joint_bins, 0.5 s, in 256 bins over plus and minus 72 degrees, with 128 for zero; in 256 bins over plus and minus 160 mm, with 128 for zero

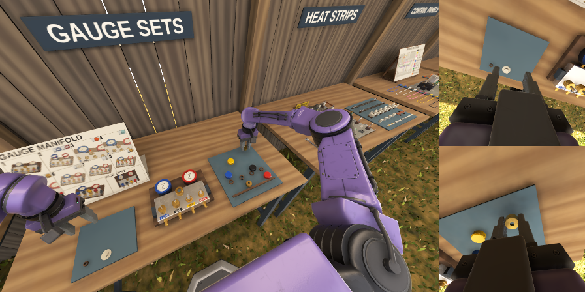R joints 107 45 43 69 -43 -75 41, 592 -395 44, 0 0 -100, -12 -99 0, 27. L joints 128 72 51 121 68 99 -155, 428 305 143, 0 0 -100, 19 -98 0, 50. Torso joints 784. Base. Camera 125 -32 644, 64 -28 -72, -40 -92 0

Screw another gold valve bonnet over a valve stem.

148 132 131 159 127 117 136 0 128 128 128 128 128 128 128 136 128 128 128 128
